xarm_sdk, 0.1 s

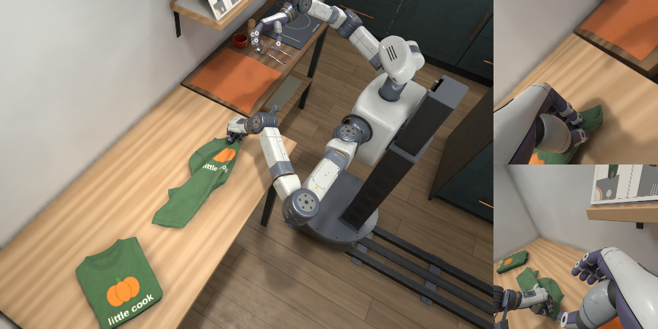R 507 170 1112, -44 69 -57, 79 60 12, 57, tips 15 10 125, 21 82 125, 4 83 125, -12 83 122, -28 85 109. L 429 396 842, 7 0 -100, -100 -3 -7, 2, tips 17 -34 125, 21 -52 126, 3 -50 125, -12 -45 121, -28 -49 109. Base. Camera -101 1078 1917, 32 -46 -83, -76 -65 7
right.set_servo_cartesian([506.9, 169.8, 1111.6, 168.3, -54.3, 136.5])
right.set_gripper_position(508)
right.move_thumb(15.0, 10.1, 124.7)
right.move_index(21.5, 82.3, 125.4)
right.move_middle(3.6, 82.8, 125.0)
right.move_ring(-12.3, 83.0, 121.8)
right.move_little(-27.7, 85.4, 109.0)
left.set_servo_cartesian([429.0, 396.4, 841.8, -176.2, 0.0, -88.4])
left.set_gripper_position(17)
left.move_thumb(17.1, -34.1, 125.4)
left.move_index(20.8, -52.0, 126.1)
left.move_middle(3.2, -50.0, 125.3)
left.move_ring(-11.9, -45.4, 121.2)
left.move_little(-27.9, -49.3, 108.9)
base.move(0.0, 0.0, 0.0)

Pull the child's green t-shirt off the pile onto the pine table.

right.set_servo_cartesian([507.0, 169.8, 1111.6, 168.3, -54.3, 136.6])
right.set_gripper_position(511)
right.move_thumb(15.2, 10.4, 124.8)
right.move_index(21.5, 82.4, 125.4)
right.move_middle(3.5, 82.8, 124.9)
right.move_ring(-12.3, 83.1, 121.8)
right.move_little(-27.7, 85.6, 109.0)
left.set_servo_cartesian([430.3, 392.2, 841.7, -175.9, -0.4, -89.2])
left.set_gripper_position(0)
left.move_thumb(18.6, -68.7, 110.2)
left.move_index(19.3, -31.6, 117.2)
left.move_middle(4.2, -42.6, 121.0)
left.move_ring(-11.5, -43.5, 120.2)
left.move_little(-27.9, -49.2, 108.9)
